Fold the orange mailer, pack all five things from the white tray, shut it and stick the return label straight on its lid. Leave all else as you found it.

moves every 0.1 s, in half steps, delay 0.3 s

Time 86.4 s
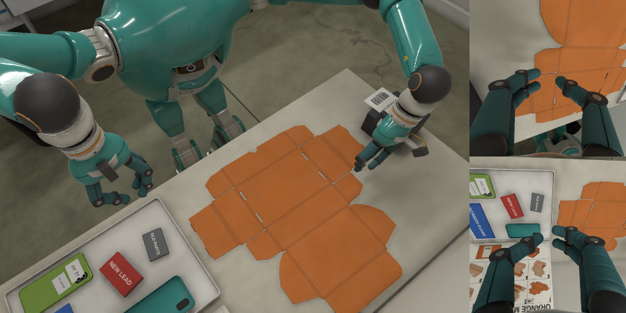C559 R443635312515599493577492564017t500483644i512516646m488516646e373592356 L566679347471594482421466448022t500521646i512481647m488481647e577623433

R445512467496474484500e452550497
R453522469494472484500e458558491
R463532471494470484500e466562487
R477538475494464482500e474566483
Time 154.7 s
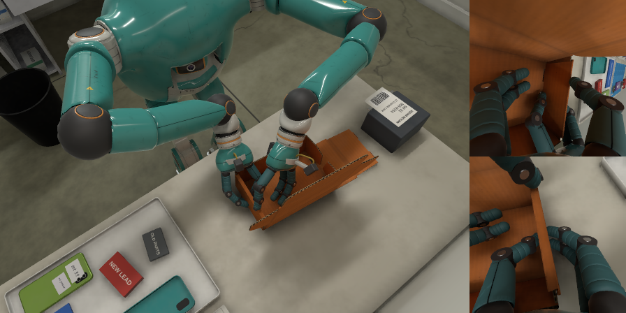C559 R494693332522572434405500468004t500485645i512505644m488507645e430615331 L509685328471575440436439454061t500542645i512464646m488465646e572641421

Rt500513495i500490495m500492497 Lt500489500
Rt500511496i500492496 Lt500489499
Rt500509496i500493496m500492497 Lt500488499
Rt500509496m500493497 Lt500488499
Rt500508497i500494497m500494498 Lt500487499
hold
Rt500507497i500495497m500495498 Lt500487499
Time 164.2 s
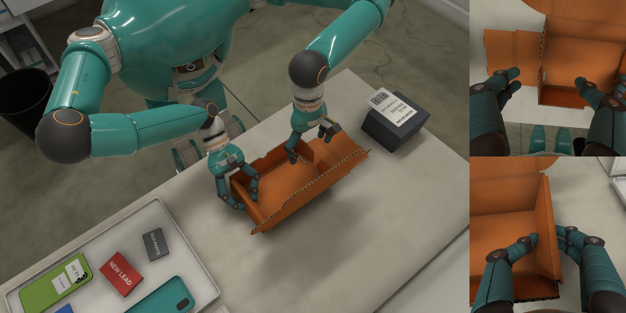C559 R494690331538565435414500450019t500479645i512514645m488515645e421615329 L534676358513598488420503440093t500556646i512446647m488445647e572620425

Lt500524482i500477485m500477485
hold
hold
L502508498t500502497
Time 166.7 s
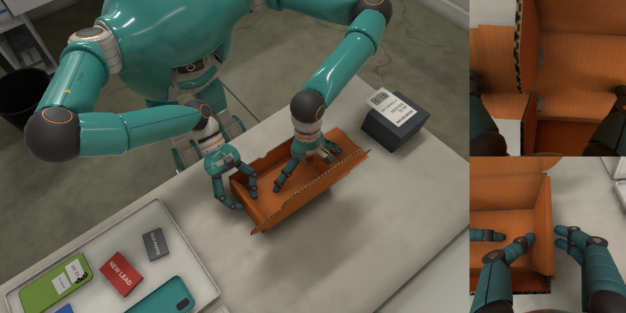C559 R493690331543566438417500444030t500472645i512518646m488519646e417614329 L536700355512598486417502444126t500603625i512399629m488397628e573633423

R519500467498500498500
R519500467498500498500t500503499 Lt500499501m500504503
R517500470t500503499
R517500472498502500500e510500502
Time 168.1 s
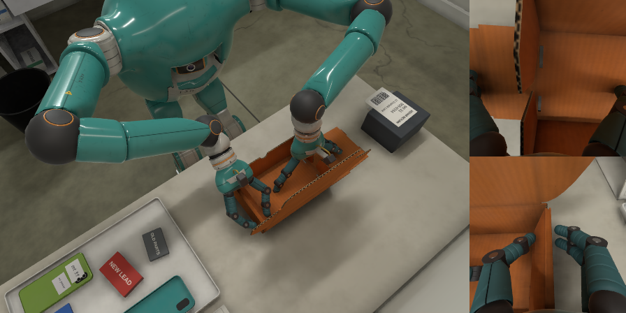C559 R501689320544563436418500443027t500474645i512517646m488518646e417615329 L536700355512598486417502444126t500602625i512399629m488397628e573633423

hold
R500502498t500522491
Ri500486495 Lt500499501
Rm500488496
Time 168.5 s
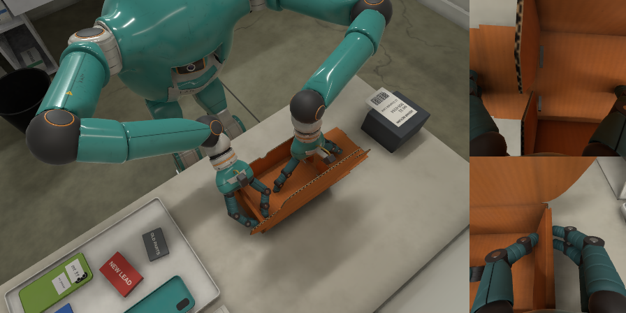C559 R501689320544563436418500443016t500479644i512512644m488512644e418615329 L536700355512598486417502444126t500602625i512399629m488398628e573633423

hold
Lm500505504
Rt500520492i500487495m500489496
Rt500519492i500488495m500490496
Rt500518493i500489496m500491497 Lm500506504
Rt500520492i500488495m500490496
Rt500522491i500486494m500488495
R500504498t500523491i500485494m500487495
hold
Rt500523490
R500506498i500484493
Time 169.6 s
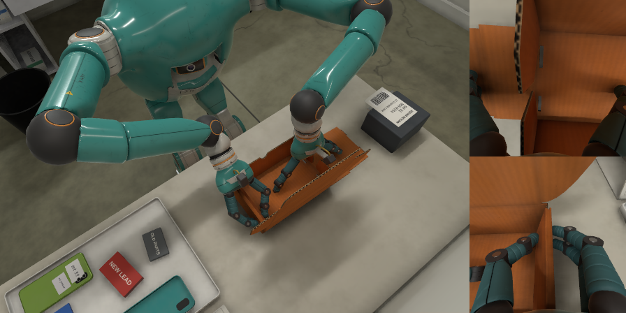C559 R501689320544563436417500444016t500479644i512512645m488511644e418615329 L536700355512598486417502444126t500602625i512399629m488398628e573633423

hold
R500508498
Lt500499502
hold
Lm500505504
hold
Lt500497502
R500508496
R498508496 Lt500497502
R496506494
R494506492
R492506490
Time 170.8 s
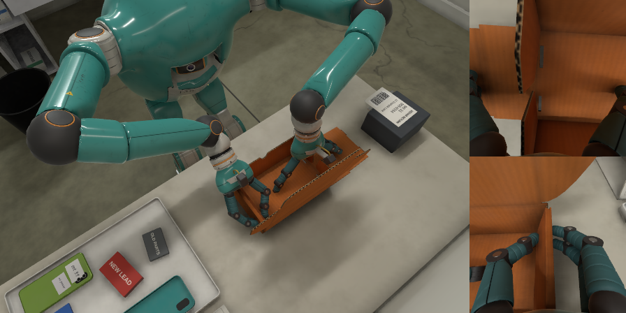C559 R501689320544562435418500443015t500479644i512512645m488511644e418615329 L536700355512598486417502444126t500602625i512399629m488397628e573633423

R490506490
R488504488
hold
Ri500487494
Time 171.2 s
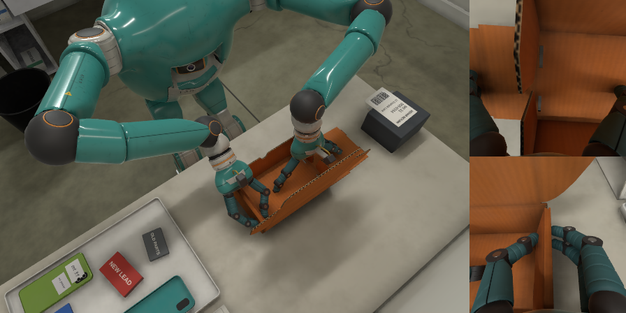C559 R500689320545563436418500443015t500479645i512511644m488510644e417615329 L536700355512598486417502444126t500602625i512399629m488397628e573633423

Lm500506504
hold
Lm500506504
Lt500497503
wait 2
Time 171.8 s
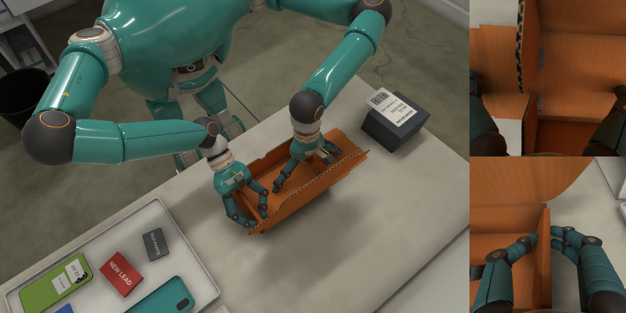C559 R500689319545563436418500443015t500478645i512510644m488510644e416615329 L536700355512598486417502444126t500603625i512399629m488398629e572633422

R496502492 Lt500496503m500504503
R496500494
R498498494
R498496494 Lt500496503
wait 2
Lt500496503
hold
Lm500504503
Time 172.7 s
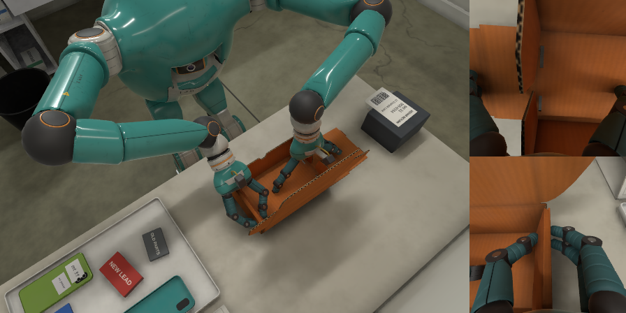C559 R500689319544563436418500443015t500478645i512510644m488510644e416615329 L536700355512598486417502444126t500602625i512399629m488398628e572633422

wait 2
R500498496t500513495i500493497m500495498
R502498498t500499500i500499500m500499500
Rt500498500i500501500m500501500
R504500500t500499500i500502500m500502500
hold
R506504500
R504508500504502506500
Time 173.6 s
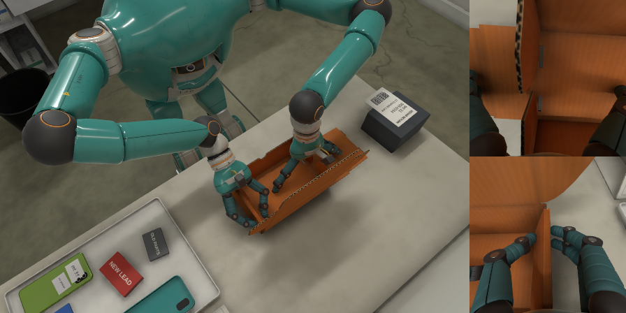C559 R500689319544563436417500444020t500474645i512512645m488511645e416615329 L536700354512598486417502444126t500602625i512399629m488398628e572633422

R504512500510504512500i500499499
R504516498512504514500m500499499
R502516498510504512500i500498499m500498499e516490506
R500510500506504508500t500502499
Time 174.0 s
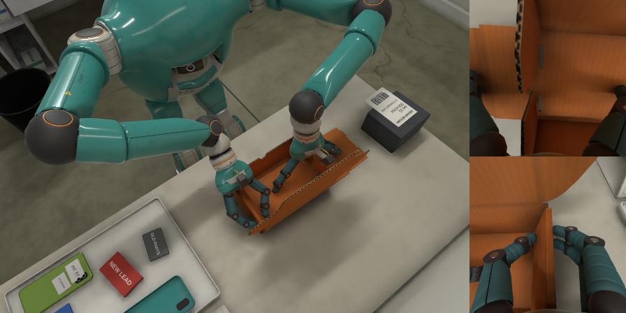C559 R500690319540567437417498445022t500475645i512514645m488513645e418614329 L536700354512598486417502444126t500602625i512399629m488398628e573633423

Lt500496504
Ri500497499
Rm500497499
Rt500503500i500501501m500501501
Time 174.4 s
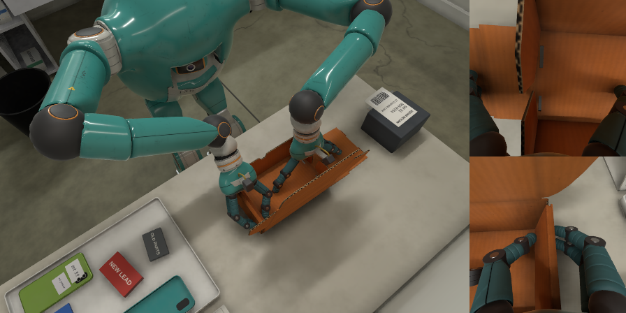C559 R500691319535571439415496447022t500474645i512514644m488513645e420613330 L536700354512598486417502444126t500602625i512399629m488398628e572633423

R500506500t500512497i500495499m500494499 Lt500495504
Rt500521493i500488496m500488496
R500506498t500523491i500484494m500484494
Rt500523491i500483493m500483493 Lt500495504
R500506500
R500506500m500484493
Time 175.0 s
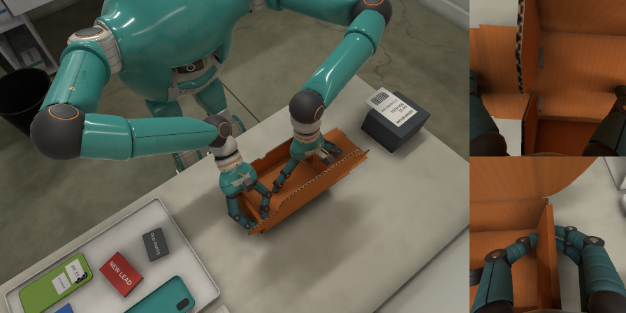C559 R500691319535571439415496447017t500478644i512513645m488512645e420613330 L536700355512598486417502444126t500602625i512399629m488398628e572633423

Lt500495504
R500506498
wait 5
R498506498t500511496i500492497m500492497 Lt500494504
R496504496t500501500i500499500m500499500
R494504496t500499500i500501500m500501500
R494504494t500498500i500503500m500503500
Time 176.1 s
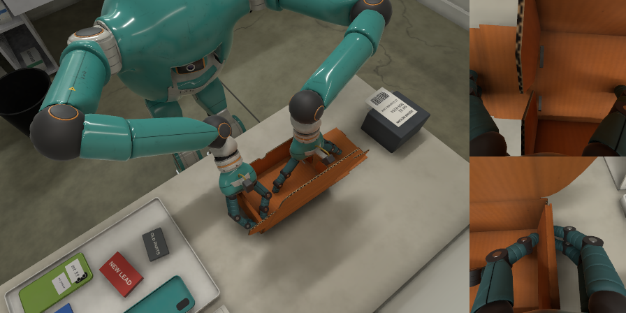C559 R500691319535571439415496447015t500479644i512511644m488511645e420613330 L536700355512598486417502444126t500602625i512399629m488398628e572633423

R494502492t500499499i500504500m500504500 Lt500495504
R492502492t500500499i500504500m500504500
R492502492t500501499
R490504490t500503499
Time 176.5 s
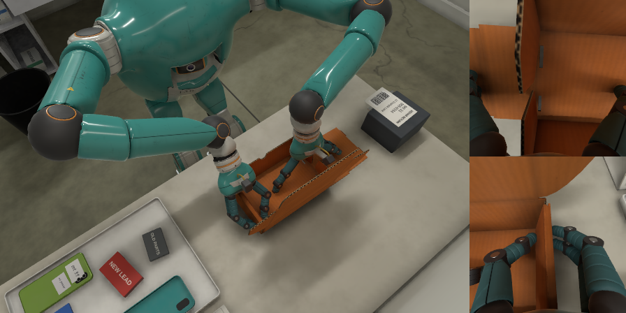C559 R500691319535572440416497447021t500475645i512512644m488512645e419613330 L536700354512598486417502444126t500602625i512399629m488397628e572633423

R488504490t500505499
R488504488
Rt500509498
Rt500511498
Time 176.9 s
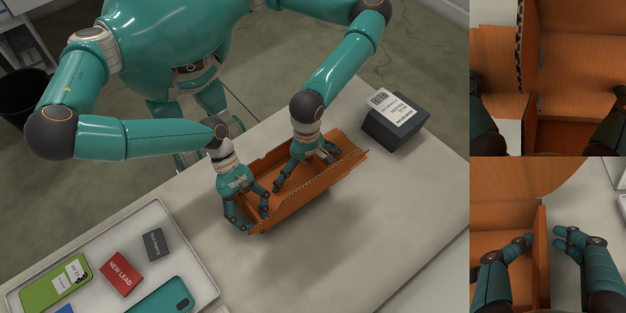C559 R498691318535572440416497446030t500469645i512516645m488516645e417613330 L536700354512598486417502444126t500602625i512399629m488397628e572633423

R494506492t500512497
Rt500513497 Lm500505504
R496504492t500515496 Lt500495505
R502504498t500515496
R508502504t500516496
R512502506t500515496
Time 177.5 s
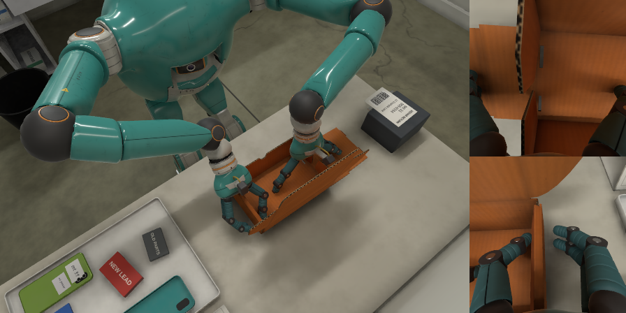C559 R498691318536572440416497446031t500468645i512516645m488516645e416613329 L536700354512598486417502444126t500602625i512399629m488397628e572633422

R514500508
R508500504
R502500500t500505498
Rt500503499 Lt500494505
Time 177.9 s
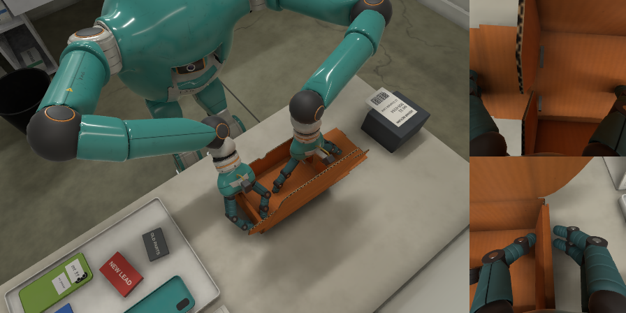C559 R500691319535572440416496447023t500476644i512516645m488516645e419613330 L536700355512598486417502444126t500603625i512399629m488397628e573633423

Rt500502500
Rt500501500 L502516506
Rt500499500 L500476510
Rt500498500 L496434516502500500500
L496412516494510500500t500498501m500500501
Rt500497501i500499500m500499500 L498420516488520500500t500503497m500497498
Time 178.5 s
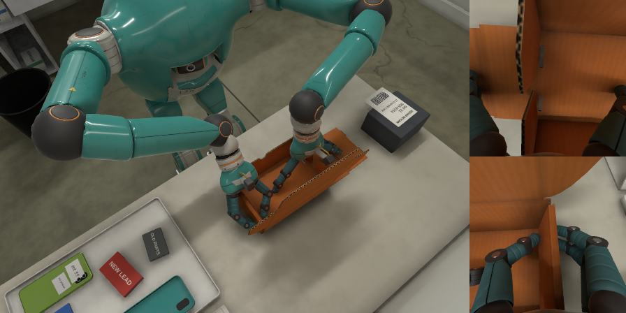C559 R501691320535572440415496447020t500480643i512517645m488516645e421613330 L536700355512598486417502444126t500602626i512399629m488398628e573633423

Rt500497501 L504444516484528502500t500505496m500496497
Rt500497501 L506464514482532502500e523484551
L508476512482532502500
L508480512482532502500t500501499
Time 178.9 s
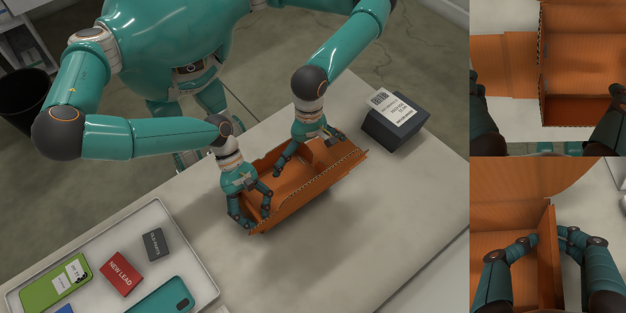C559 R501691320535572440415496447022t500478643i512517645m488517645e420613330 L535685358511598482413500450126t500598629i512399629m488400631e575626428

Rt500499500 L510484512482532502500
L510484512480534503500
L508486512480534505500
Rm500498499 L510488512482532504500
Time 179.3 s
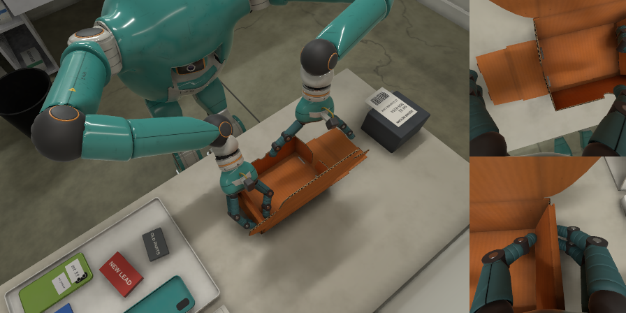C559 R501691320535572440415496447025t500475644i512517645m488516645e420613330 L537678360503594467404493473126t500602626i512399629m488398629e580624440

L510488510482532502500
L510490508480532503500
L510494508480532505500
L512498508482534502500
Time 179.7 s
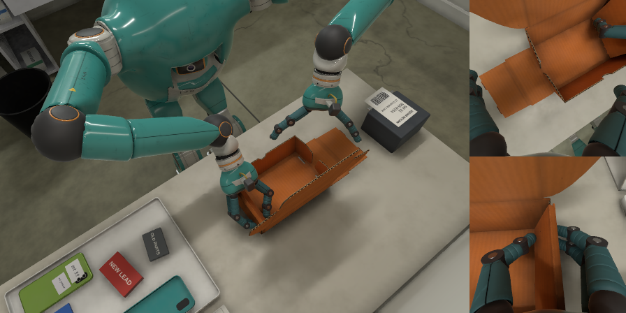C559 R501691320535572440415496447026t500473644i512517645m488516645e420613330 L539675363489588453401488502126t500602626i512399629m488398629e585626455

Ri500498499 L512500506482534502500
Rt500501500 L510502506480532505500
L512508506480532503500
L512510504480534503500e501508524
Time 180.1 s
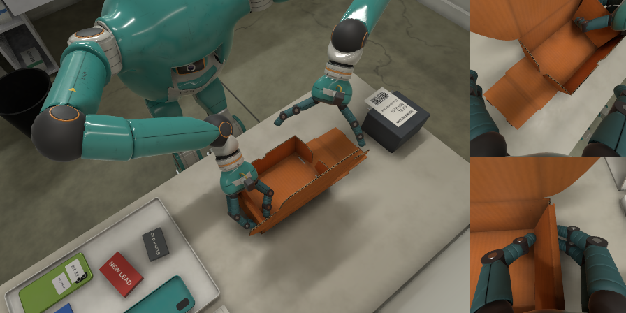C559 R501691320535572440415496447026t500473644i512517645m488516645e420613330 L540673364476581446404489525126t500602626i512399629m488398629e586627463

L512514502480534503500
L512518502480532503500
Rt500502500 L512522502482532504500
Ri500499500m500499500 L510526498480534505500
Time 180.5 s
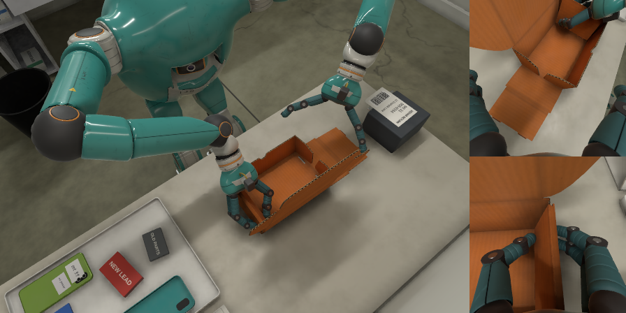C559 R501691320535572440415496447026t500474644i512516644m488516645e420613330 L543674365458571443415492553126t500602626i512399629m488398629e587630471

L506536492480532507500
L500546486480530509500
L479558471482522512500
Rt500502500 L463564457488514514500
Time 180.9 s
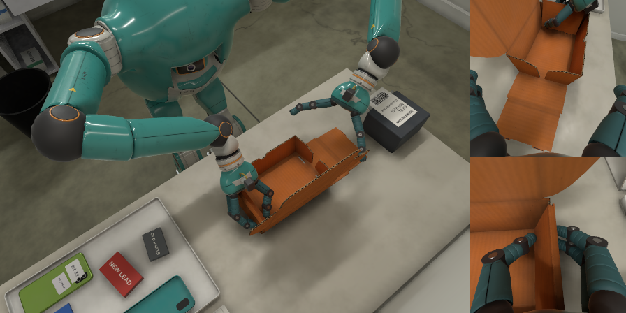C559 R501691320535572440415496447025t500474644i512516644m488516645e420613330 L544678365444562445429498570126t500602626i512399629m488398629e587636472

L471544469494506510500
hold
hold
Rt500501499
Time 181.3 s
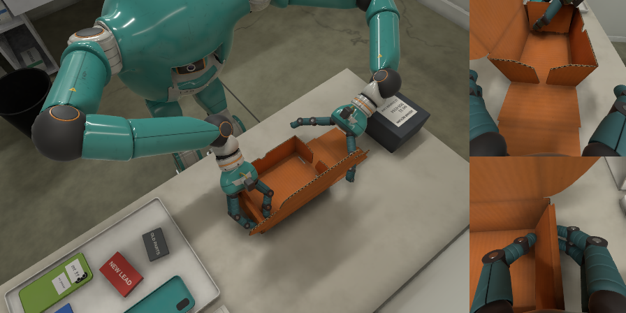C559 R501691320535572440415496447025t500474644i512516645m488516645e420613330 L540690360430550449441501581126t500602626i512399629m488398629e587651463

L498500498t500496504i500505503m500505503
L492502494t500488510i500513508m500513508
L484504490t500488510i500513508
L480506489t500487510i500512508m500511507
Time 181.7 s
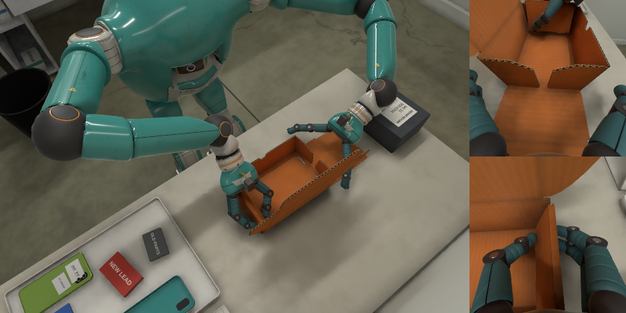C559 R501691320535572440415496447025t500475645i512516645m488516645e421613330 L539692358429548449442501581126t500602626i512399629m488398629e586653462

L482506488t500488509i500511508m500510506
L488504492t500488508i500499500m500514509
L496500496t500488507m500513508
Ri500499499m500498499 Lt500500499i500497497m500512506
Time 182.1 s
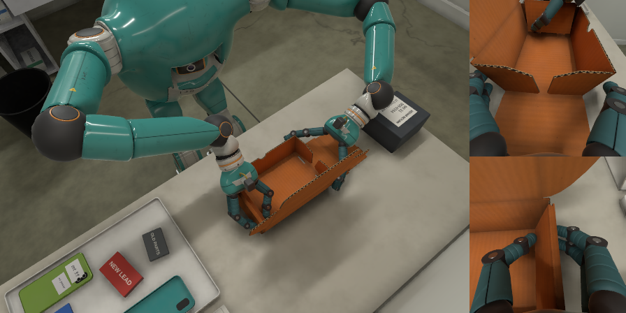C559 R501691320535572440415496447025t500475644i512516645m488516645e421613330 L536692356429548448442501581126t500590636i512411637m488410637e586654460

L502500496t500499500i500503501m500503501
Ri500498499 L502500496t500494502i500509505m500504501
Rm500497499 L502500498t500486507i500513507m500506503
L504498500t500482508i500514507m500511504
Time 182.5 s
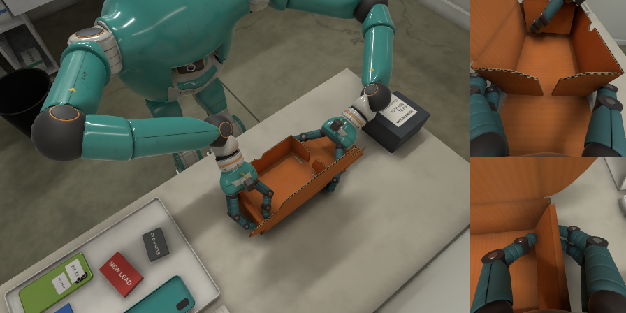C559 R501691320535572439415496447026t500475644i512517645m488517645e420613330 L535693356429548449442501581126t500583641i512411637m488421644e586654459

Ri500497499m500496499 Li500511505
L502500498t500486505m500511504
Lt500486505i500506503m500512504
Rt500501500 L504502498
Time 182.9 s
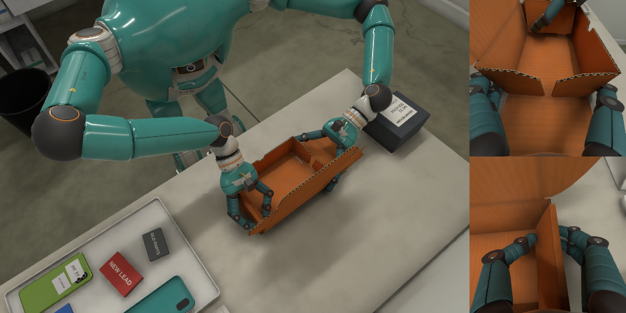C559 R501691320535572440415496447026t500475644i512518645m488517645e420613330 L535693355429548449442501581126t500579643i512418642m488424645e586654459

Ri500496499m500495498 Lt500483506i500508504m500517505
L504500496
L504500496
L504500496i500505503
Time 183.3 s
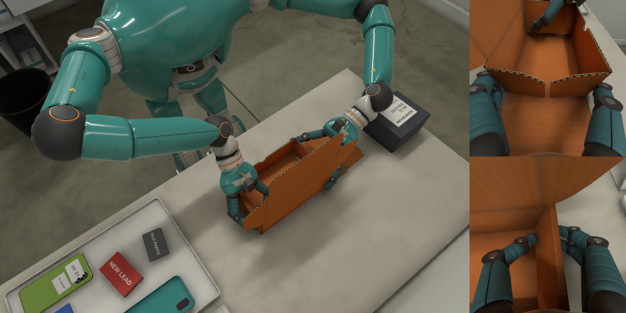C559 R501691320535572439415496447026t500475644i512517645m488517645e420613330 L536692355429548449442501582126t500575645i512423644m488426646e586654459

L504500498502498500500
Rm500495498
L502500498
hold
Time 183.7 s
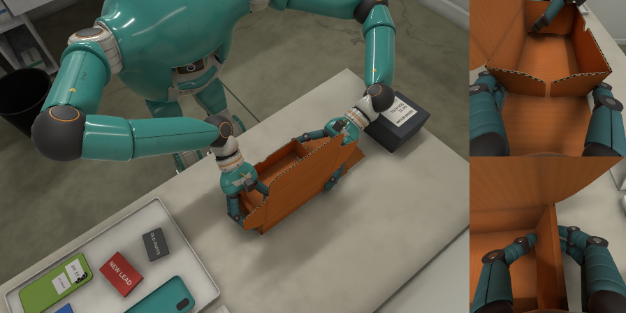C559 R501691319535572439415496447025t500475644i512517645m488517645e420613330 L536692355428548449443501582126t500576645i512424645m488427646e586654459

Li500505502
Rt500501500m500495499
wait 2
Lt500484505i500503501m500514504
Lt500485505i500501500
Lt500486505m500513504
Lt500487505
Ri500497499 Lt500488504i500502501m500513504
Lm500512504
Rt500502500i500500501m500498500 Lt500488504
R500502502t500511497i500494499m500493498 Lt500489504m500513504
R498502500t500520493i500487496m500486495
R494504498500498500500t500522491i500484493m500483493
R494504498t500517494i500482493m500481493
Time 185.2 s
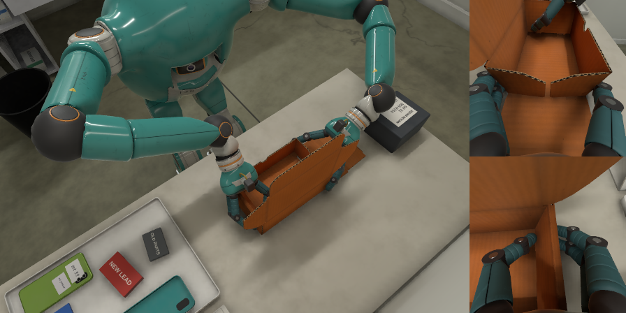C559 R501691319535572439415496447025t500475644i512516645m488516645e420613330 L536692355428549450443500582126t500576645i512422644m488426646e586654458

R496502498i500484494m500482493
R496502498t500510497
Rt500512495i500485494
R500504500t500514495
